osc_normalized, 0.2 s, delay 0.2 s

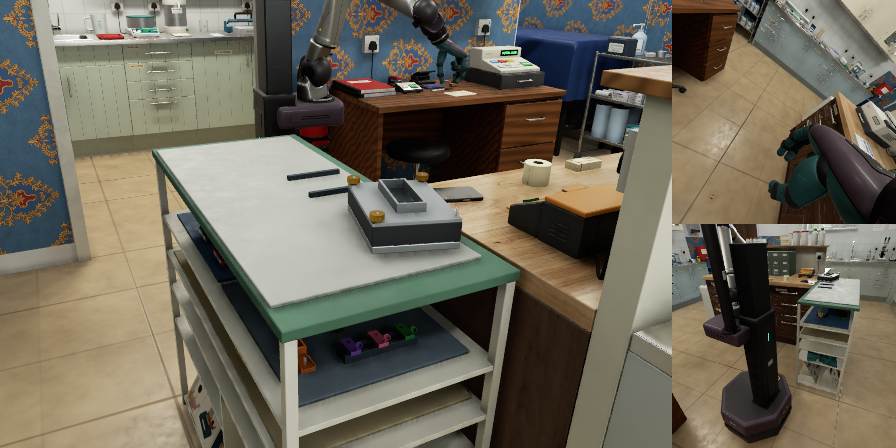R 397 -373 996, 0 0 -100, 100 0 0, 36, tips 16 21 124, 24 72 126, 7 72 125, -10 40 66, -22 39 60. Base. Camera -599 -2032 1294, 32 86 -40, 94 -34 2

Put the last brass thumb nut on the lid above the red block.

[-0.002, -0.001, -0.111, 0.000, 0.000, 0.000, 0.25, 0.000, 0.000, 0.000, 0.000, 0.000, 0.000, 0.000, 0.000, 0.000, 0.000, 0.000, 0.000, 0.000, 0.000, 0.000, 0.000, 0.000, 0.000]
